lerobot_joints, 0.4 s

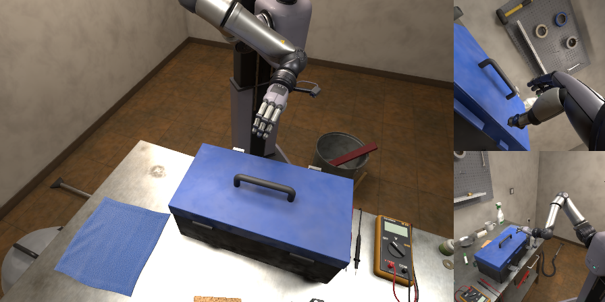R joints 157 44 25 133 -128 -92 115, 470 -284 247, 30 -49 -82, 62 -55 56, 68, tips 12 -1 105, 17 79 106, 3 80 105, -11 80 103. Torso joints 774. Camera 858 -530 693, -62 22 -75, 37 93 -3
{"j1.pos": 156.6, "j2.pos": 44.0, "j3.pos": 24.6, "j4.pos": 132.9, "j5.pos": -128.0, "j6.pos": -91.8, "j7.pos": 115.2, "grip.pos": 84, "thumb_x.pos": 12.2, "thumb_y.pos": -0.9, "thumb_z.pos": 104.6, "index_x.pos": 17.3, "index_y.pos": 79.1, "index_z.pos": 105.7, "middle_x.pos": 3.1, "middle_y.pos": 79.6, "middle_z.pos": 105.4, "ring_x.pos": -10.5, "ring_y.pos": 80.0, "ring_z.pos": 102.5, "t1.pos": 773.9}

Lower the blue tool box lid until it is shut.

{"done": true}
